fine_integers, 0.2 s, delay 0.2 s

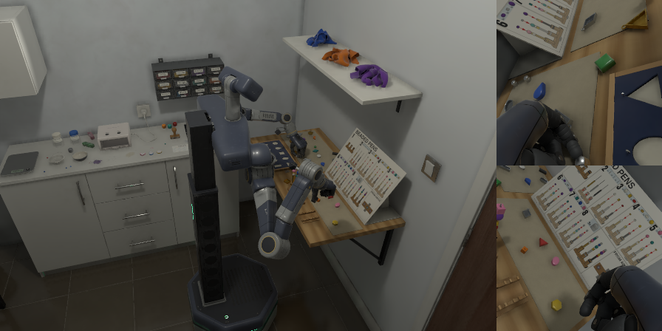R 320 -290 1067, 0 0 -100, 87 49 0, 13, tips 17 27 106, 18 66 108, 6 43 74, -10 40 66, -21 39 59. L 486 312 862, 0 0 -100, -51 86 0, 1, tips 18 -34 106, 18 -56 108, 7 -44 68, -10 -41 60, -21 -40 54. Base. Camera -297 -1358 2062, 23 79 -57, 96 -28 0
32016,-29027,106669,-15813,-27141,-31,1297,1704,2682,10625,1752,6637,10756,622,4320,7388,-968,4029,6579,-2140,3945,5923,48603,31185,86216,-8350,30282,-57,101,1794,-3384,10641,1845,-5614,10840,660,-4356,6770,-954,-4111,6035,-2113,-4011,5434,0,0,0

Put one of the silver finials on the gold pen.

32033,-29016,106667,-15811,-27137,-42,1300,1699,2678,10624,1752,6630,10750,622,4362,7339,-973,4029,6592,-2120,3945,5926,48106,30205,89027,-8467,30224,53,58,1796,-3517,10577,1857,-5270,10666,653,-4354,6754,-972,-4052,6071,-2077,-4013,5422,-3,4,0
